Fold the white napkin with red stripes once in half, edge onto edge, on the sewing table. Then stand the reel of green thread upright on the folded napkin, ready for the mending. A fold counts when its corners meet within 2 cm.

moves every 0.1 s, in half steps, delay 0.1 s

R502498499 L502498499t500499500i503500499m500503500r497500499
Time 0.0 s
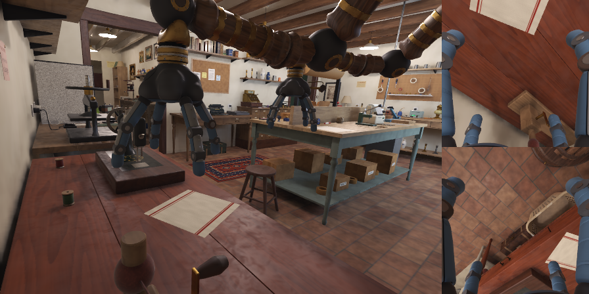C513 R570526482500600500419500442196t500390679i609500679m500609679r391500679e674461494 L475532369500600500581500558195t500610679i610500679m500390679r390500679e569468414

Lt500496501i511500495m500507502r489500495
Lt500479506i512500494m500514504r488500494
Lt500479506i511500494m500514503r489500494
Lt500479505i510500494m500514503r490500494
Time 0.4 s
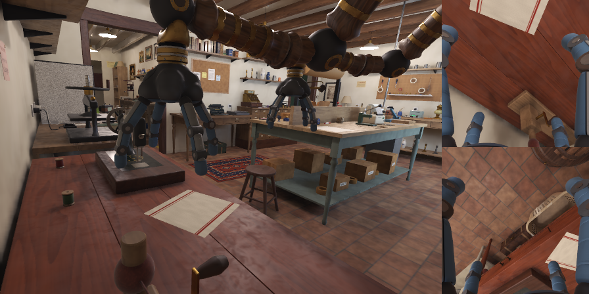C513 R570526482500600500419500442196t500390679i609500679m500609679r391500679e674461494 L475532369500600500581500558179t500598682i619500674m500399681r381500674e568468414

Lt500479504i510500494m500514503r490500494
Lt500479502i510500493m500514502r490500493
Lt500479501i510500493m500514501r490500493
Lt500478500i509500493m500514501r491500493
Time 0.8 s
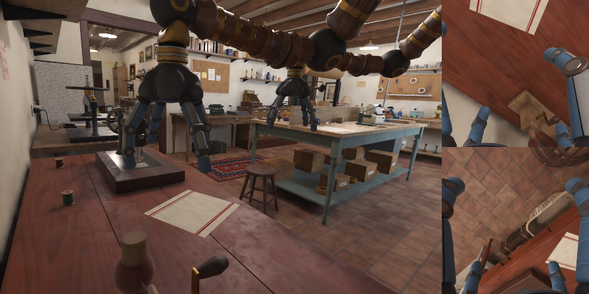C513 R570526482500600500419500442196t500390679i609500679m500609679r391500679e674461494 L475532369500600500581500558135t500571687i631500667m500416684r369500667e568468414

Lt500479499i508500494m500514500r492500494
Lt500485500m500514500
Lt500489500m500514499
Lt500489500m500514499
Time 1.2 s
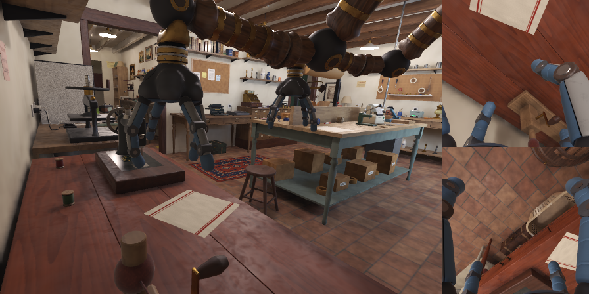C513 R570526482500600500419500442196t500390679i609500679m500609679r391500679e674461494 L475532369500600500581500558095t500548687i639500661m500433684r361500661e568468414

Lt500487499m500513498
Lt500486498m500511498
L504498499t500485497m500508498
L506496498t500485497m500506498
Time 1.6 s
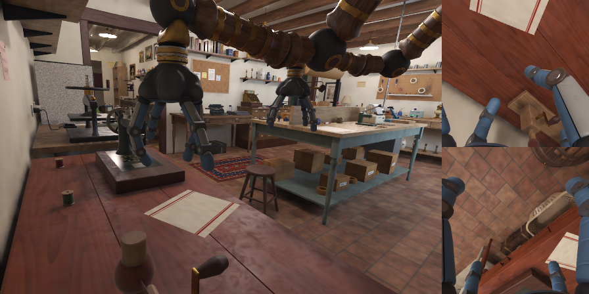C513 R570526482500600500419500442196t500390679i609500679m500609679r391500679e674461494 L475532369500600500581500558065t500533686i639500661m500448682r361500661e568468414

Lt500485496m500505498
Lt500485495m500504498
Lt500489496m500504498
hold
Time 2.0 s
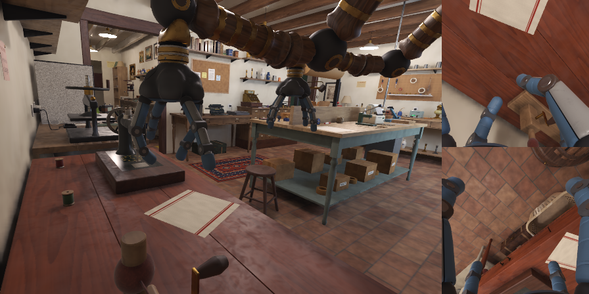C513 R570526482500600500419500442196t500390679i609500679m500609679r391500679e674461494 L475532369500600500581500558040t500514681i639500661m500453680r361500661e569468414

R507500502 L503498503m500501499
R522500509 L506494519500496500500
R543498519 L510490541500492500500
R564498533 L517484562501488502500
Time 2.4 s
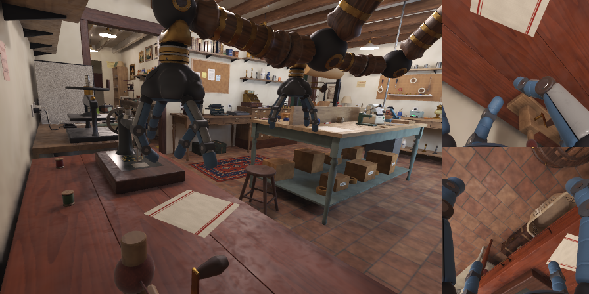C513 R572526483500600500419500442196t500390679i609500679m500609679r391500679e676462494 L476532370500600500580500560035t500510679i639500661m500455679r361500661e569467415

R578500543 L524480576501486502500
R586498547 L525478585500484500500
R585498545500500500500e578496507 L525478585500484500500
R583500546e578492507 L522480583500484500500
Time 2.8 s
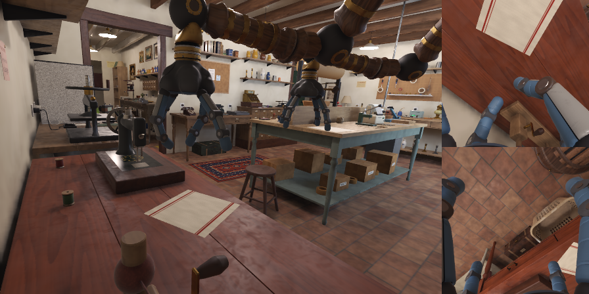C513 R590526493499600500419499442196t500390679i609500679m500609679r391500679e692464495 L480527389500600500573500569035t500510679i639500661m500455679r361500661e577462423

R583500546e575490502 L522480583500484500500
R583498546 L522480583500484500500
R583498546 L522480583500484500500
R585498545 L522480583502484499500
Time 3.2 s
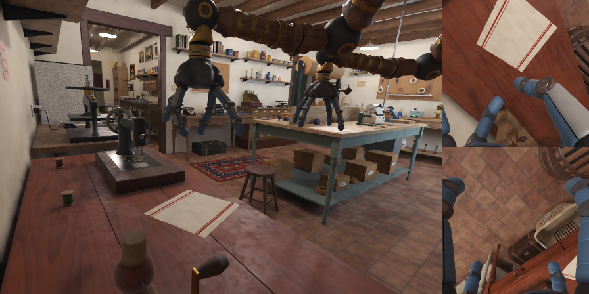C513 R608526503499600500419499441196t500390679i609500679m500609679r391500679e711462494 L485523407499600500563501578035t500510679i639500661m500455679r361500661e586455431

R583498544 L521480581502484499500
R580500542 L521480580500486500500
R572498539 L518482572500486500500e520462527
R554498528 L514486554502490499500e512470521
